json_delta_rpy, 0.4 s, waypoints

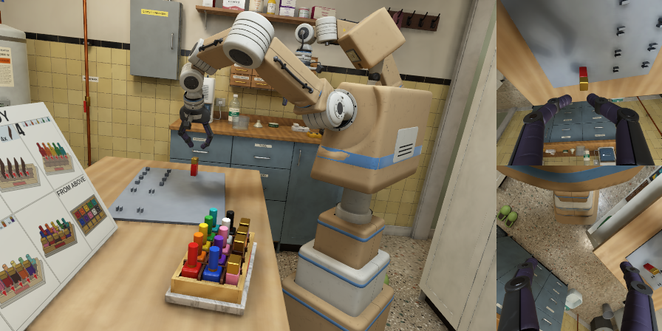R 280 50 1140, 0 0 -100, 0 100 0, 126, tips 0 -74 146, 0 74 147. L 394 415 984, 26 -34 -90, 79 62 -1, 23, tips 0 20 146, 0 -19 146. Base. Camera -418 1072 1223, 64 -72 -27, -73 -68 10

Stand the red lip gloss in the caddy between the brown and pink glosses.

{"right": {"position": {"x": -0.5, "y": 0.5, "z": 0.1}, "rotation": {"roll": 0.1, "pitch": 0.0, "yaw": 0.0}}, "left": {"position": {"x": 17.4, "y": -8.2, "z": -18.2}, "rotation": {"roll": -0.2, "pitch": -0.7, "yaw": 0.2}, "thumb": {"thumb_x": 0.0, "thumb_y": -0.6, "thumb_z": 0.0}, "index": {"index_x": 0.0, "index_y": 0.4, "index_z": 0.0}}}
